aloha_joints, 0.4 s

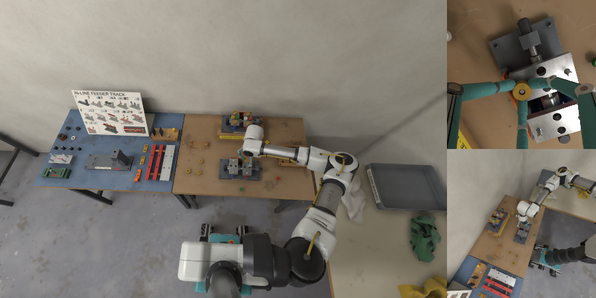R joints 78 38 -101 110 73 -76 -55, 521 -116 95, 0 0 -100, -63 77 0, 22, tips 0 -16 198, 16 8 199, -15 10 199. Torso joints 487. Base. Camera 40 -4 1173, 45 3 -89, 5 -100 0
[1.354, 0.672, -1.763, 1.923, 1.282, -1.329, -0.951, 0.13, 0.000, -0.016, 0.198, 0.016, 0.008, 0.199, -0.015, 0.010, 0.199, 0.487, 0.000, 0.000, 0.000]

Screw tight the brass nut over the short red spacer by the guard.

[1.283, 0.674, -1.671, 1.912, 1.257, -1.389, 0.085, 0.04, 0.000, -0.004, 0.194, -0.007, -0.002, 0.190, 0.004, -0.004, 0.191, 0.487, 0.000, 0.000, 0.000]
